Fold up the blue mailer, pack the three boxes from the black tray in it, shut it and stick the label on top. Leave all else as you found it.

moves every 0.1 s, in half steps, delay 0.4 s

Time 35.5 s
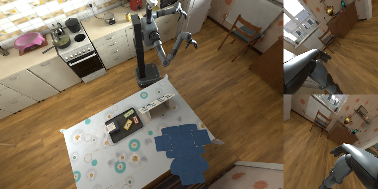C564 R633777543501600500598499521096t517487622i529606623m506607625r482607621e553792500 L628781680500600499402500480096t517513622i529394623m506393625r482393621e535779721

B575497468
B575497469
B572498471
B571498471
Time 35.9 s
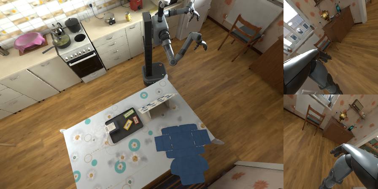C564 R659777536501600500599499512096t517487622i529606623m506607625r482607621e575792500 L668781673500600499401499489096t517513622i529394623m506393625r482393621e579779722

B571498471
B569498470
B567498472
B565498473
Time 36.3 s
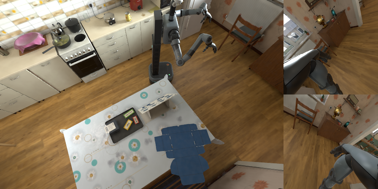C564 R684778526501600500600499502096t517487622i529606623m506607625r482607621e597792499 L705781662499600500400499498096t517513622i529394623m506393625r482393621e622779719

B563498474
B560498475
B558498476
B555498478
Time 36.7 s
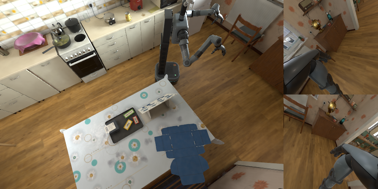C564 R703778516501600500600499494096t517487622i529606623m506607625r482607621e616792495 L735781650499600500400499506096t517513622i529394623m506393625r482393621e661779713

B554499479
B551499481
B547499482
L497500503 B544499482
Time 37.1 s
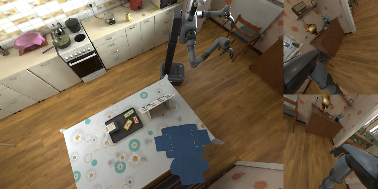C564 R723778503501600500599499485096t517487622i529606623m506607625r482607621e633792491 L767781633499600500401499515096t517513622i529394623m506393625r482393621e696779704

R497498501 L495498502 B542499484
B539499485
R500500500 B536499487
B532499489
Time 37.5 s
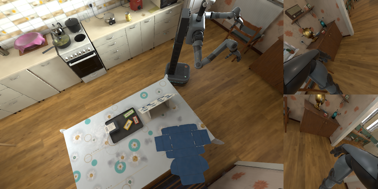C564 R738778493501600500598499479096t517487622i529606623m506607625r482607621e648792486 L790781620499600500402499522096t517513622i529394623m506393625r482393621e724779694

B529500491
B524500492
B521500493
B518500492
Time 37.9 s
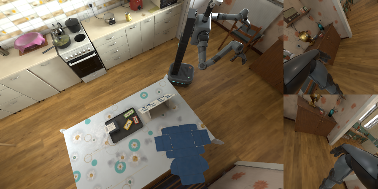C564 R748778484501600500596499474096t517487622i529606623m506607625r482607621e658792482 L807781608499600500404499527096t517513622i529394623m506393625r482393621e745779686

B515500494
B511500495
B507500496
hold
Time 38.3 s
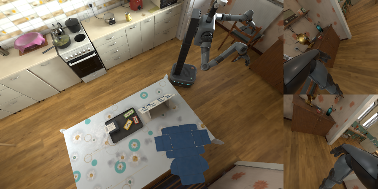C564 R755778479501600500596499471096t517487622i529606623m506607625r482607621e665792479 L817781601499600500404499529096t517513622i529394623m506393625r482393621e758779680

B502500496
B505500493
B509500489
B514500486
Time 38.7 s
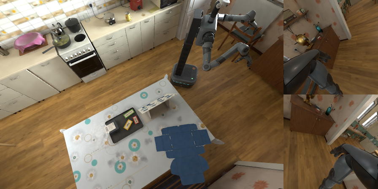C564 R758778476501600500596499470096t517487622i529606623m506607625r482607621e669792477 L821781599499600500405499530096t517513622i529394623m506393625r482393621e764779678

B519500482
B524499478
L503500497 B527499475
L502500496 B532499472
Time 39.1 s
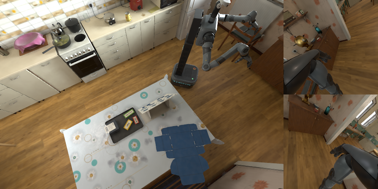C564 R757777475501600499595499469096t517487622i529606623m506607625r482607621e669792476 L822781596500600500405500532096t517513622i529394623m506393625r482393621e768779675

B536499469
R501502498 B540499463
B543498459
B547498454
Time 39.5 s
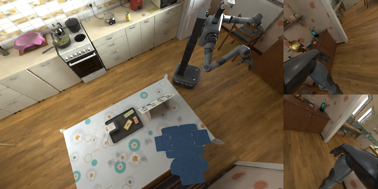C564 R758777465501600499592499462096t517487622i529606623m506607625r482607621e669792474 L831781581499600500408500538096t517513622i529394623m506393625r482393621e782779665

B551498451
B554498449
R501500498 B557497445
L499500497 B560497441
